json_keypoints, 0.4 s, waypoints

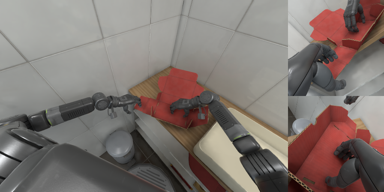R 493 -32 817, 1 1 -100, 1 100 1, 60, tips 15 7 124, 21 83 125, 4 83 125, -13 85 122, -27 87 110. L 397 229 860, 18 -28 -94, -78 54 -31, 60, tips 15 -10 124, 21 -84 125, 4 -84 125, -12 -85 122, -27 -87 109. Base. Head 22 50. Camera 63 31 1449, 59 24 -77, 38 -93 0
{"right": {"points": [491.9, -33.0, 937.0, 492.5, -72.6, 816.8, 493.5, 7.9, 817.2], "thumb": [15.4, 7.3, 124.2], "index": [21.2, 82.5, 125.1], "middle": [3.9, 83.0, 124.9], "ring": [-12.8, 84.5, 121.7], "little": [-27.4, 87.3, 109.7]}, "left": {"points": [375.3, 262.4, 973.4, 366.2, 251.0, 847.8, 428.3, 207.7, 872.5], "thumb": [14.6, -9.5, 124.3], "index": [20.8, -84.2, 125.2], "middle": [3.8, -84.2, 124.7], "ring": [-12.4, -85.0, 121.6], "little": [-27.5, -87.0, 109.1]}, "base": [0.0, 0.0, 0.000], "head": [0.385, 0.874]}

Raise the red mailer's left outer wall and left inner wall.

{"right": {"points": [490.3, -34.5, 928.1, 490.5, -74.2, 808.0, 491.4, 5.6, 808.1], "thumb": [15.4, 8.6, 124.4], "index": [21.2, 83.7, 125.4], "middle": [3.9, 84.0, 125.2], "ring": [-12.8, 84.7, 121.7], "little": [-27.3, 87.3, 109.7]}, "left": {"points": [376.5, 256.9, 968.8, 383.9, 268.3, 843.1, 427.7, 205.4, 865.2], "thumb": [14.5, -9.5, 124.3], "index": [20.7, -84.0, 125.1], "middle": [3.9, -84.5, 125.1], "ring": [-12.4, -84.8, 121.6], "little": [-27.1, -87.2, 109.4]}, "base": [-0.1, 0.0, 0.000], "head": [0.387, 0.874]}
